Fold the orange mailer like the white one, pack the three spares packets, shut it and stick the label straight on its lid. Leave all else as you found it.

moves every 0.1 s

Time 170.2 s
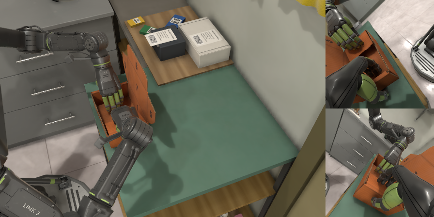C550 R460724417492598520461478590043t515518624i521575626m504577626r488576622l473578609e440705324 L442735457497600508463491593051t515485624i521418626m504421626r488420622l472418609e371701501

R500505503488500495500
Rm500499500 Li500496500
Li500497501
Li500498501
R500503500498500499500t500508499i500496499m500497499r500494500l500494500
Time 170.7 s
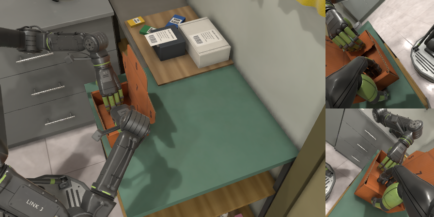C550 R460725417495599513461486591043t515518624i521575625m504577626r488576622l473577609e443703326 L442735456497600508463491593051t515485624i521418626m504421626r488420622l472418609e371701501

R500508500492500496500 Li500498500
R501512501487500494500m500497499 Li500498500m499499500
R501515501488500495500i500497500m500497500r500498500 Li500499501
R501516500491500497500t500504500r500498500l500499500 Li500499501
R501514498t500506499i500498500m500498500l500498500
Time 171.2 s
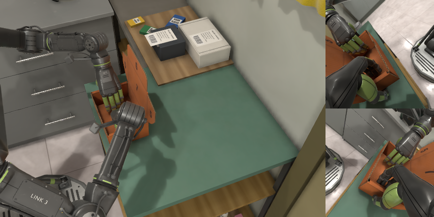C550 R461732416503600494461506592032t515524624i521570625m504573625r488569622l473572609e446701331 L442735456497600508463491593051t515485624i521419626m503420625r488420622l472418609e371701501

R501510497499500499500t501507499i500496500m500498500r500498500l500497500 L498511502i500500501m500499500
R500507497501500499500t501507499i500495500m500497500
R499504497502499498500t501507499i500495500m500497500l500498500
R498503497502499497500t501508498i500495499m500496499r500498500l500498500 Lm501501500
R498503496502499496500t501509498i500493499m500496499l500497500 Li500499500
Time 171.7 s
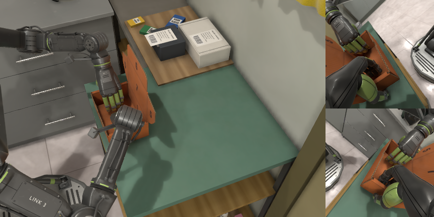C550 R461733415508600497461506592025t515529623i521568625m504569625r488567622l473568609e445702328 L443735456497600508463491593051t515485624i521420626m504420625r488420622l472418609e371701501

R497503496504498497500t501510498i500492498
R497503495505498498500t502511497i500491498r500497499 Li500501500
R497502494506498499500t502513497i500490498m500496499 Li500501500
R496502494507498499500t503513497i500489498
R496501494508497499500t503513497i500487497m500495499 Lm499500500
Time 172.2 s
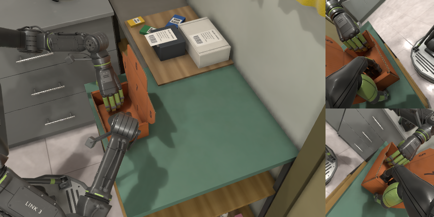C550 R461733414512599508458498591022t514531623i520569625m504569625r487566622l473566609e441703323 L443735456497600508463491593050t515485624i521420625m505421625r488420622l472418609e371701501

R495501494508497499500t503513496i500486496m500494498r500497499
R495501494508497499500t504515496i500483496m500492498l500498500 Li500501500
R494500493508497500500t504516495i501483495 Li500502501
R494500493508497500500t505517495i501482495r501497499 Li499502501
R495500494507497499500t504517494i501481494m500492497
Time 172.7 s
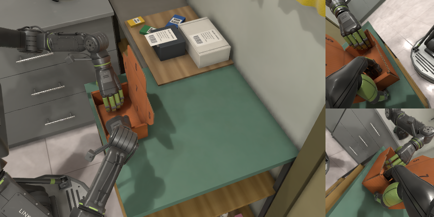C550 R460733413515596523454486588019t514534623i520569626m504567626r488565621l473564609e436705316 L443735456496600508464491593050t515485624i522420625m504421625r488420622l472418609e371701501

L497510504504500501500
Rt504518493i500479493m501491496l499499500 Li499503501m500499501
R496500497
Rt504520493i500478493
Li498503500
Rt504522492i499477492m500490496r500497499 Li498504500
hold
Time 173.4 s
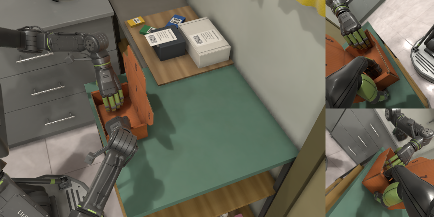C550 R460733412515596525454485587018t515534623i521568626m504567625r488565621l472563609e435705314 L443735456497600508464491593050t515485624i522420625m504421625r488420622l472418609e371701501

Rt504523490i500476491 Lm501499500
hold
R497500497502498502500 Li498504500
R496500496503498502500 Li498505500
R496500496503498502500
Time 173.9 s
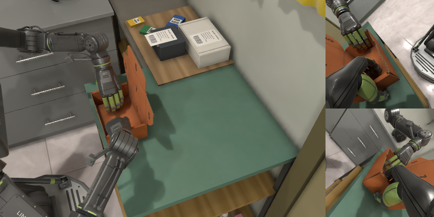C550 R460733412514595528453482586017t515535622i521568626m504566625r488564621l472563609e435705314 L442735456497600508464491593050t515485624i521420625m504421625r488420622l472418609e371701501

R496499497503498502500
R496499497503498503500
Rt504521492m500491496
R497499498502499501500
hold
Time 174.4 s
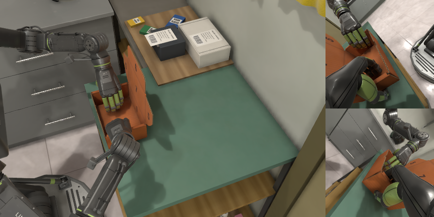C550 R460733412512594531453478585013t516537622i522566625m504564625r488563620l472563609e434705313 L442735456497600508464491593050t515485624i521420625m504421625r488420622l472418609e371701501

Li498506500
hold
Rt503522492i498477491m501490496r500498500l500497500 Li498506501m499499501
hold
hold
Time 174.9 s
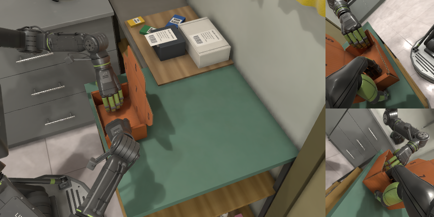C550 R460733411512594531453478585010t515538622i519563625m504562624r488562621l472561609e434705313 L442735455497600508464491593050t515485624i521421626m504421626r488420622l472418609e371701501

Lm500499500
hold
R497498501t505522491i501480492m500492497r500498500l500498500 Li499505500
hold
R498498501 Li499504499
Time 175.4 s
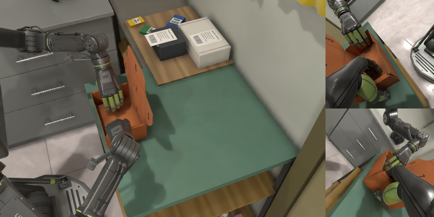C550 R460733411512594531453478585004t515539622i522558624m504558623r488559620l472559609e434705312 L442735455497600508464491593050t515485624i521421626m504420626r488420622l472418609e371701501

R499498500t505523490r500498500l500499500 Lm500501500
R500498499
R501497498500499501500t504524490i497481492m500493497l500498500
hold
Rt504522490r500497499l501497499
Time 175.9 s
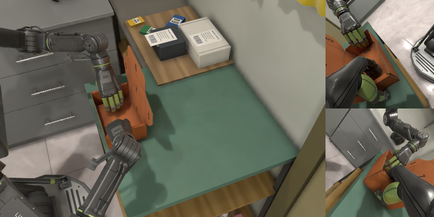C550 R460733411511595531452478585004t514540623i517559625m504558624r488558621l471558609e434705313 L442735455497600508464491593050t515485624i521421625m504420625r488420622l472418609e371702501

hold
L498511505
Lm501502500
hold
L498508506t500506500i499498501m501495501r500494500l500494500
R502499500 L497494506t500518500i498485501m500484501r500483500l500487498
R502501500 L497477505t500520500i498480501m500480501r500484500l500486496
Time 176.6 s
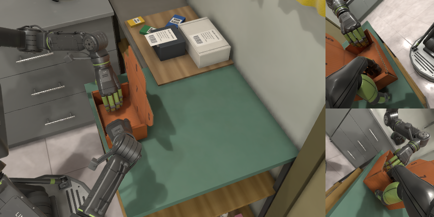C550 R460733411511595531451478585003t514540623i517558625m504558624r488557620l472557609e434705313 L442733457496599510464489593071t515497625i520411626m504410626r488408622l472408608e371701501

L498457500501499501500i500484499m500482499r500488500l500490496
L497448497499497502500i502493499m500492499r500494500l500494497
Ri503480491l500499500 L499456494493490506500m500499499
L503470492487483510500
L505482492485480512500
